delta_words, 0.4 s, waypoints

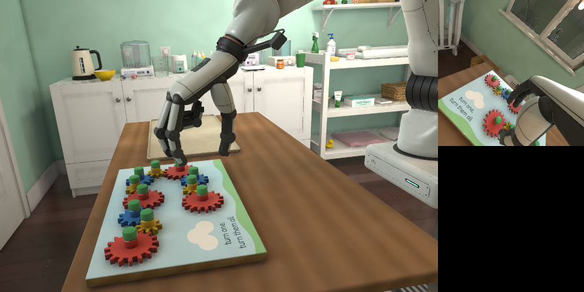R -44 214 623, 0 100 0, -94 0 -35, 69, tips 21 21 177, 34 111 179, 8 112 178, -14 57 94, -30 56 85. Base. Camera 348, -2 31 95, 100 5 0

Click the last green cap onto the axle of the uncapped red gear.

R right 55 up 41 away 24 tipaway 0t500500500i500500500m500500500r500500499l500500500 B500500500
